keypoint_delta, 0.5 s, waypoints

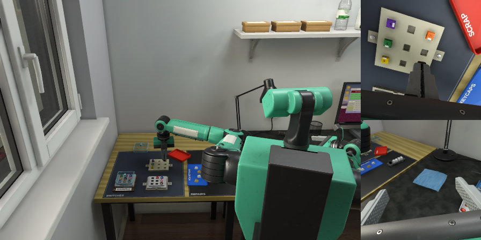R 591 679 1192, -58 31 75, 74 -17 65, 110. L -100 860 1380, 0 100 0, 99 0 12, 3. Base. Camera 924, -1 42 91, 100 1 0

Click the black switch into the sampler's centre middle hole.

R500500500500500500500500500 L483490409492499521507499482 B500500500
